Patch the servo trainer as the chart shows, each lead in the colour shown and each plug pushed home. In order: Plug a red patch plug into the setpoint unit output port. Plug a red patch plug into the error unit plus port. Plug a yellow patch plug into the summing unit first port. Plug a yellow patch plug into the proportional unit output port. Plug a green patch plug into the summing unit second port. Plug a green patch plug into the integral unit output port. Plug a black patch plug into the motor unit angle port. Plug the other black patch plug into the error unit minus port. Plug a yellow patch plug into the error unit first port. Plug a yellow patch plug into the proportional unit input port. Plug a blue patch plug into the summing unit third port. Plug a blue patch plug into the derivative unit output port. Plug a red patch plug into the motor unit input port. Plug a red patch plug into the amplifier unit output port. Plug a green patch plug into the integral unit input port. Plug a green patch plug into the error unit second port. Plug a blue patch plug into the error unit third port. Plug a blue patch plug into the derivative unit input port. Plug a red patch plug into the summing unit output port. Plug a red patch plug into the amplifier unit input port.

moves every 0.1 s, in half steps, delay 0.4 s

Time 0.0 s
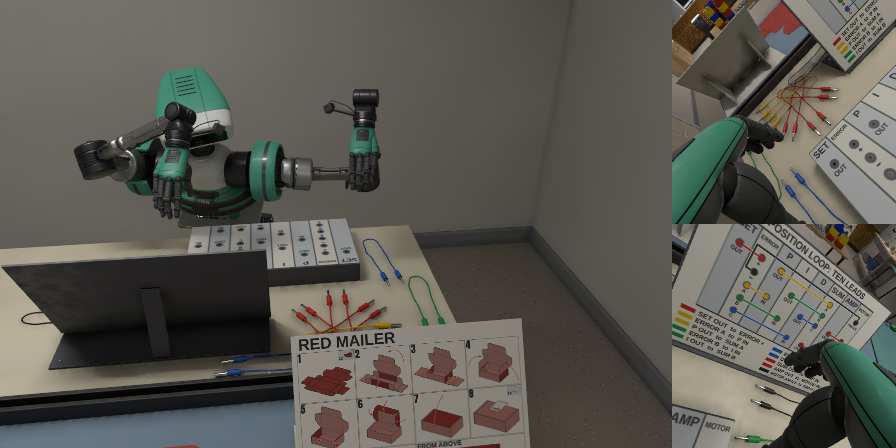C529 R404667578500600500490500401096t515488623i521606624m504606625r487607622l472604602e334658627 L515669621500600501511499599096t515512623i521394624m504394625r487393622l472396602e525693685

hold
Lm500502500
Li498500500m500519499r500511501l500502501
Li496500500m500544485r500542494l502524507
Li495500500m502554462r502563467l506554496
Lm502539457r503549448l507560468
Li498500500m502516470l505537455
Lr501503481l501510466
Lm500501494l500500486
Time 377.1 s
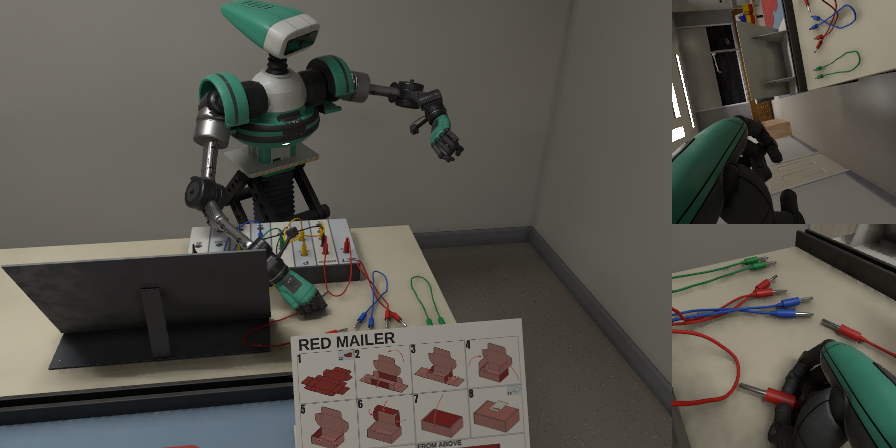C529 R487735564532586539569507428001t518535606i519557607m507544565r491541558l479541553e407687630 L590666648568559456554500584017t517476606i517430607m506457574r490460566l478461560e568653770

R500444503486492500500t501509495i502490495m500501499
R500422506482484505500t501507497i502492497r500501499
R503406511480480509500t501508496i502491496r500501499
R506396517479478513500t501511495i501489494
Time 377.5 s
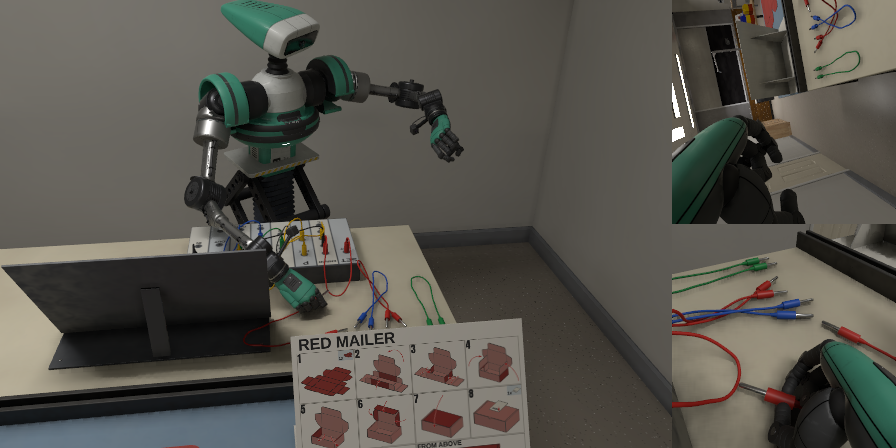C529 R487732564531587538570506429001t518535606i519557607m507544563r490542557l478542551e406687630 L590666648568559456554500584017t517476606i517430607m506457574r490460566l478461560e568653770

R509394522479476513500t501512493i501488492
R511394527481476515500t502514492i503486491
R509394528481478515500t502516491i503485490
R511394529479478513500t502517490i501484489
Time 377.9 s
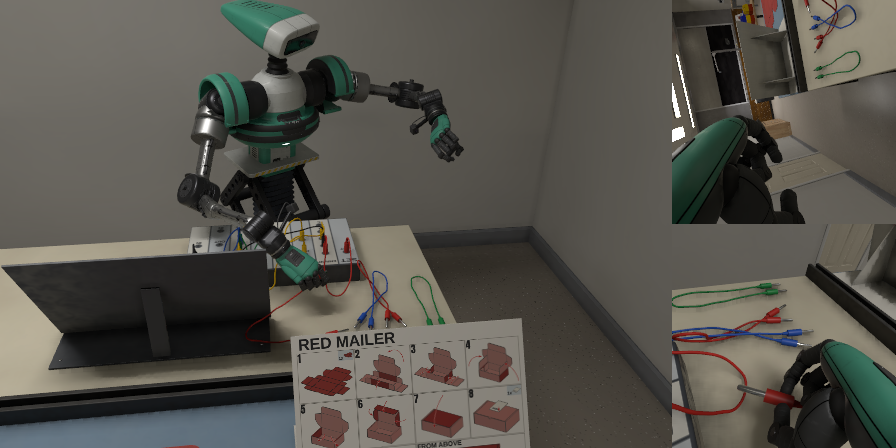C529 R488714565522594528579500438002t518534606i519557608m507545562r490543556l478542551e402683627 L590666648568559456554500584017t517476606i517430607m506457574r490460566l478461560e568653770

R511394529478478512500i503484490
R509394528479478511500
R508394527479478511500
R508394524478476509500
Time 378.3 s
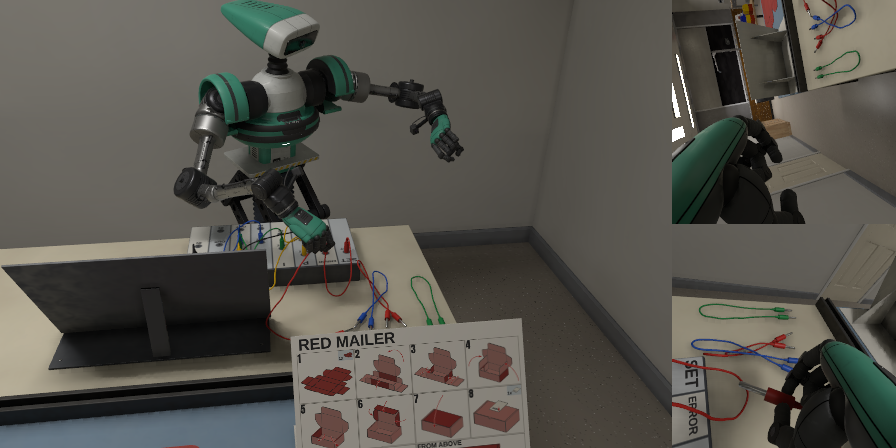C529 R489695570510598517587500450001t518535606i519557607m507545562r490543556l478542551e402678623 L590666648568559456554500584017t517476606i517430607m506457574r490460566l478461560e568653770

R508398518476476508500t502516491
R505408513476478508500t501512494i501488493
R503424508475478506500t501507497i501493496r500501499 L494498497500502500500
R502440504476478505500r500501500 L476494488500506500500
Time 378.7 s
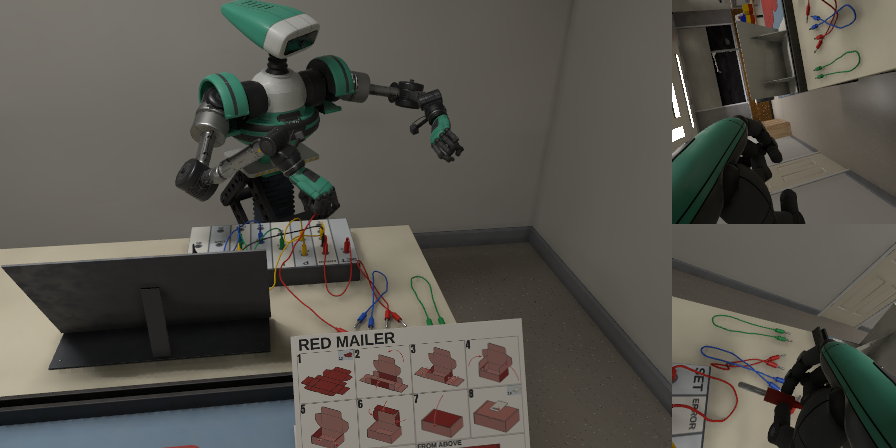C529 R491672575500600501594500465001t518535606i519557607m507545562r490543556l478542551e406669618 L590666648568559456554500584017t517476606i517430607m506457574r490460566l478461560e568653770

R501450501477478503500i495493496 L454488476499514499500
R500456500476478502500 L430482464496522499500
R499458501476478502500 L411478454496526499500
R499456501475478501500 L404478450496528499500
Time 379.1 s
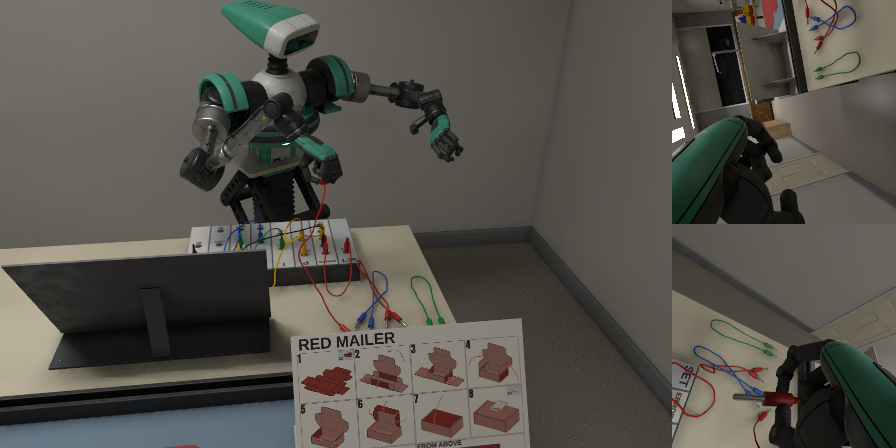C529 R492654577497598483598500481001t517534606i523557608m507545562r490543555l478542551e411660614 L589666648567559455555500583017t517476606i517430607m506457574r490460566l478461560e568653770

R500456500475478501500 L405480449496530499500
R500456500476478499500 L408482449496532499500
R499458501477478498500 L408482449496534499500
R499456501476480496500 L409482447496536499500
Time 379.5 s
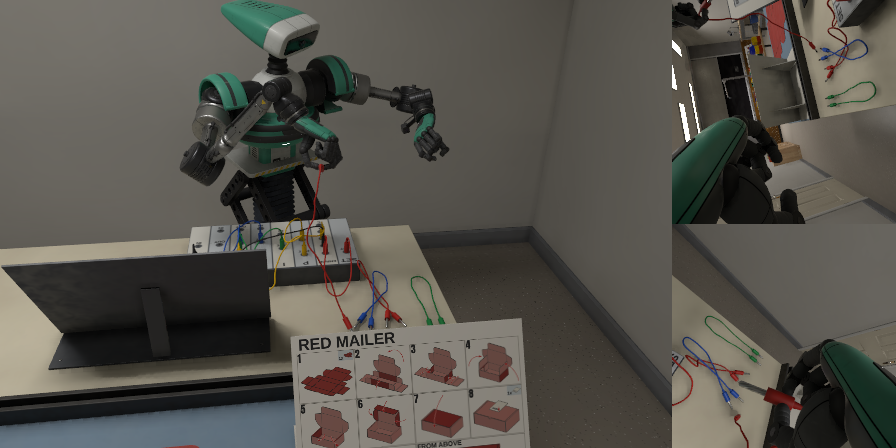C529 R492644576499594466600500497002t518534606i518557608m507545562r490543556l478542551e412655613 L573662639560557444568501574017t517476606i517430607m506457574r490460566l478461560e568656764

R499458501474480495500 L409484447496536499500
R499458501476478494500 L411486446494538500500
R500454500476478494500 L414488446493538499500
R500440500476478494500 L419492449494538497500
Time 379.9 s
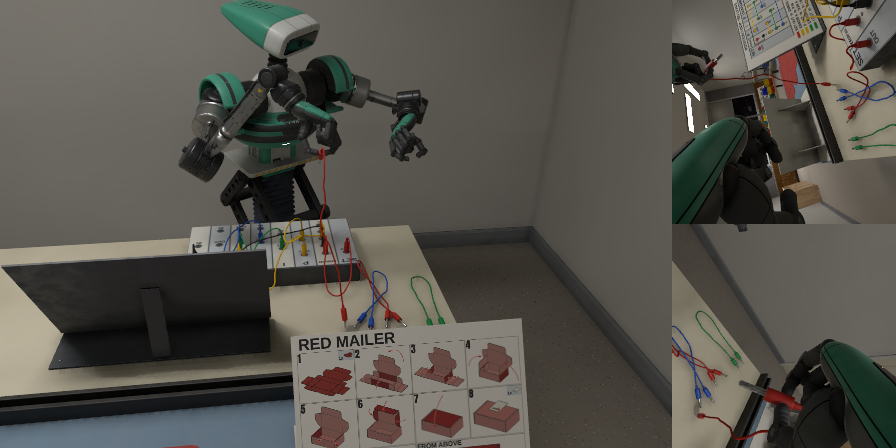C529 R492635575507586450599500514002t518534606i518557608m507545562r490543556l478542551e411652612 L553658627546554430583502556017t517476606i517430607m506457574r490460566l478461560e569660751

R499426501477478492500 L425494451494538497500
R500412503479478491500 L431496451494538500500
R500402503477478489500 L435500452494540500500
R499396501477478489500 L442502454494540497500
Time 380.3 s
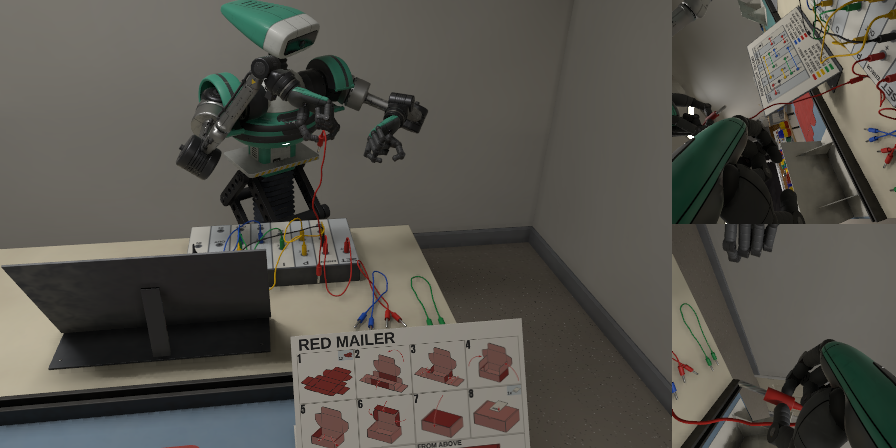C529 R493625575519575437596500529002t518534606i518557608m507545562r490543556l478542551e410650612 L534655615525551418595503531017t517476606i517430607m506457574r490460566l478461560e566662735

R499394501477478489500t501509496i502491495 L448504456494538497500
R499394501477478487500 L453508456494538497500
R499408501481482488500t501511495i502489494 L462508464496534499500
R499448501488490492500t501513493i502488492 L478504479497520500500
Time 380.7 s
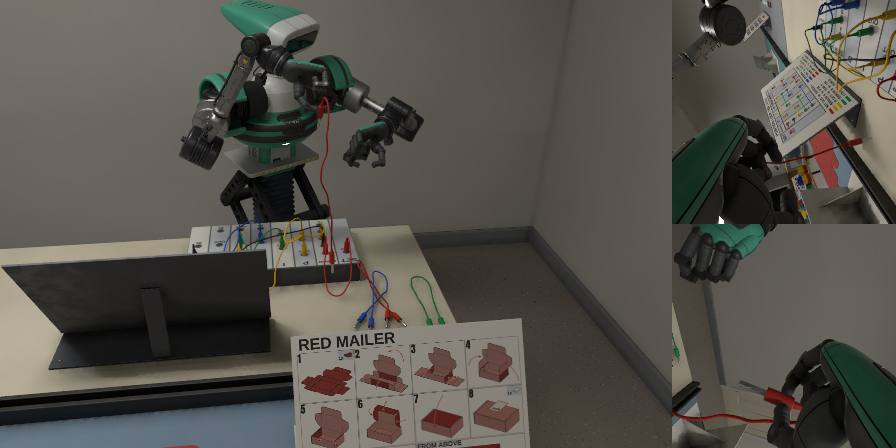C529 R493605575535562430590500544002t518534606i518557608m507545562r490543556l478542551e413643611 L519655604501548412600502502017t517476606i517430607m506457574r490460566l478461560e560664720

Ri503487492
R501500501t501508496i501491495 L501498501
Rt501507497i500493496
hold
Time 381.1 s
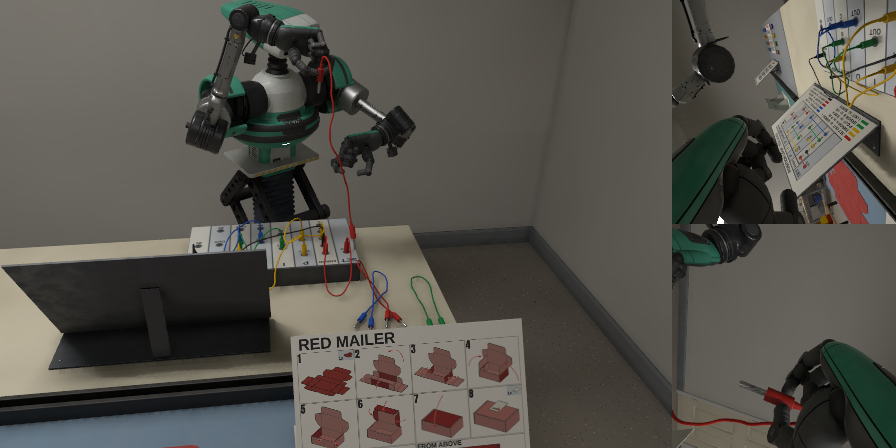C529 R493584575550549428582500557002t518534606i518557608m507545562r490543556l478542551e417632611 L509656596479545413597501477017t517476606i517430607m506457574r490460566l478461560e551663707

hold
L501500501
hold
hold
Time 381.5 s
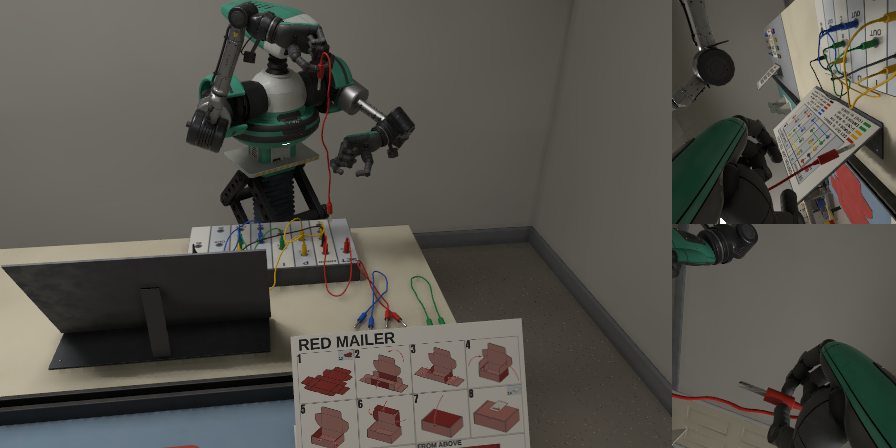C529 R494584575550548428582500557002t518534606i518557608m507545562r490543556l478542551e418631611 L509656596478545413597501476017t517476606i517430607m506457574r490460566l478461560e550663705

hold
hold
hold
R500476500496496499500 L494502492499508499500
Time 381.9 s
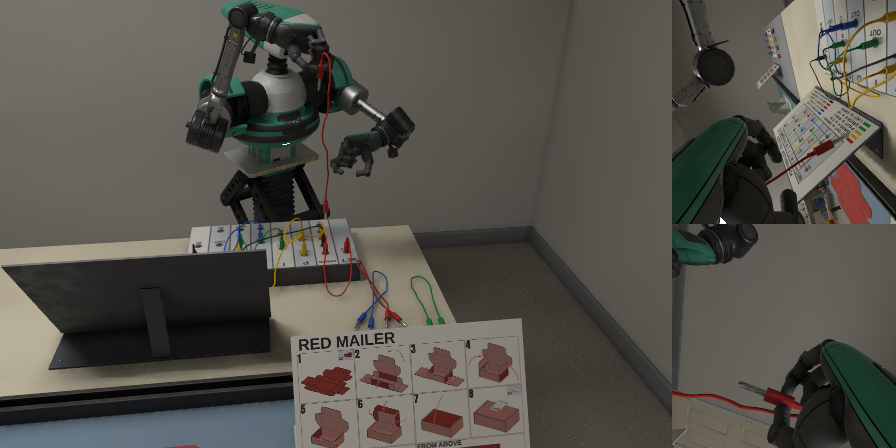C529 R494584575550548428582500557002t518534606i519557608m507545562r490543556l478542551e418631611 L509656596478545413597501476017t517476606i517430607m506457574r490460566l478461560e550663706

R500458500493492496500 L487504485497514500500e485488478
R499468501493494496500 L487502488497512500500
hold
hold
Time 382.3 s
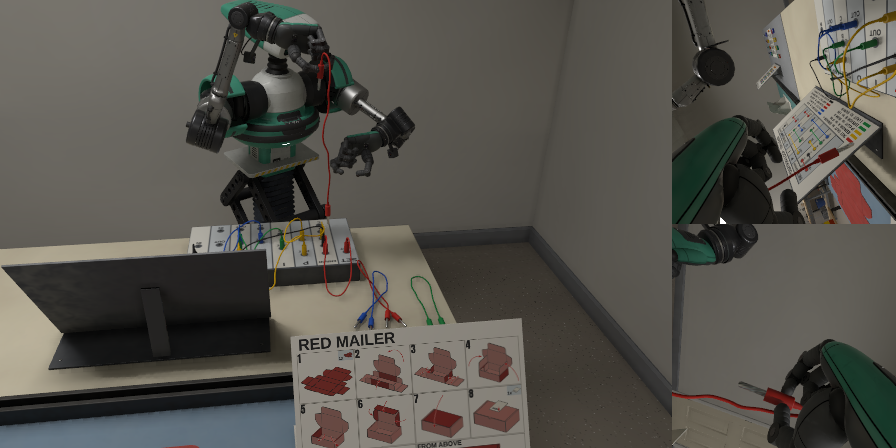C529 R494582575551547428581500558002t518534606i519557608m507545562r490543556l478542551e418630611 L509657595477545414597500474017t517476606i517430607m506457574r490460566l478461560e550663705

hold
hold
R500498500
hold
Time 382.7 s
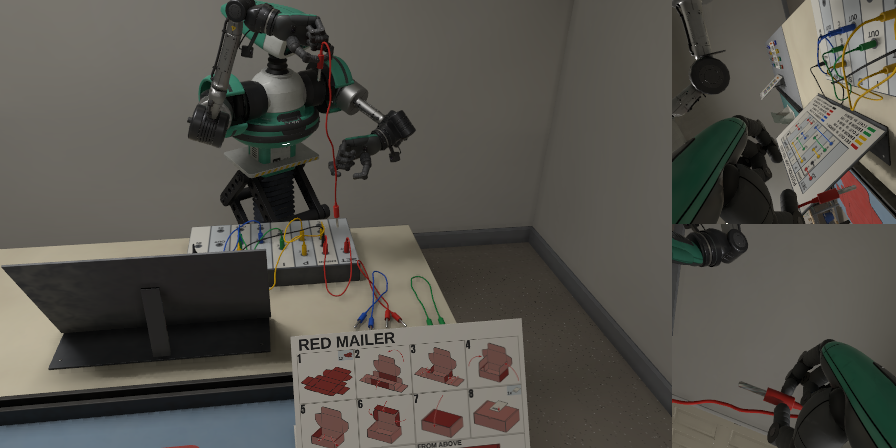C529 R494578575554544428580500560002t518534606i519557608m507545562r490543556l478542551e419628612 L507657593472544414595500469017t517476606i517430607m506457574r490460566l478461560e548661702

hold
hold
hold
hold
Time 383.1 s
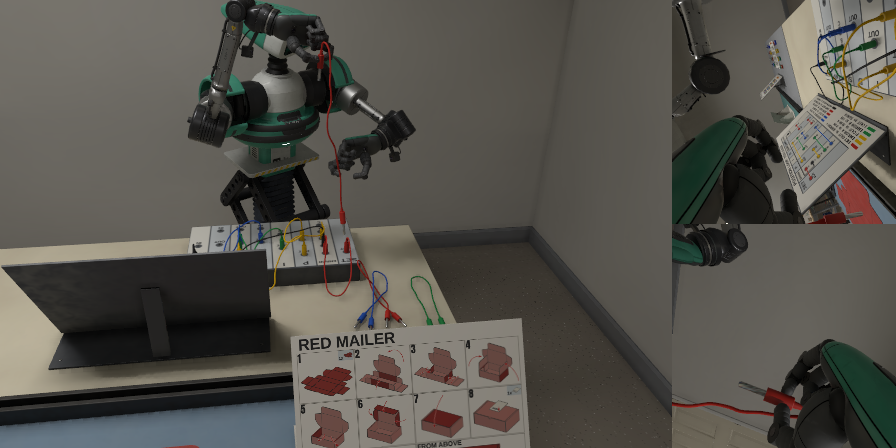C529 R494578575554544428580500560002t518534606i519557608m507545562r490543556l478542551e419628612 L507657593472544414595500469017t517476606i517430607m506457574r490460566l478461560e548661702

hold
hold
hold
hold
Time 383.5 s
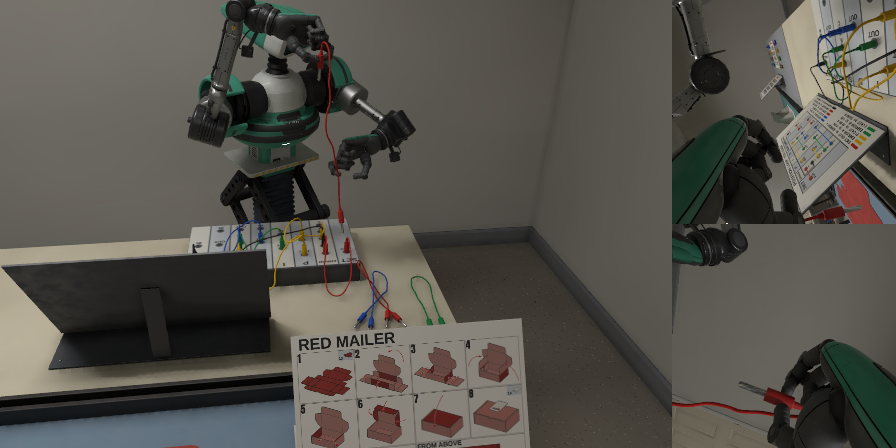C529 R494578575554544428580500560002t518534606i519557608m507545562r490543556l478542551e419628612 L507657593472544414595500469017t517476606i517430607m506457574r490460566l478461560e548661702

hold
hold
hold
hold
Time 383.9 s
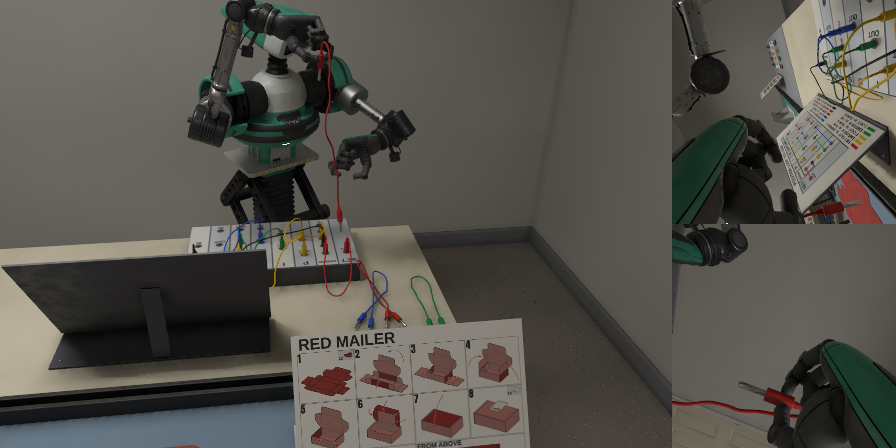C529 R494578575554544428580500560002t518534606i519557608m507545562r490543556l478542551e419628612 L507657593472544414595500469017t517476606i517430607m506457574r490460566l478461560e548661702

hold
hold
hold
hold
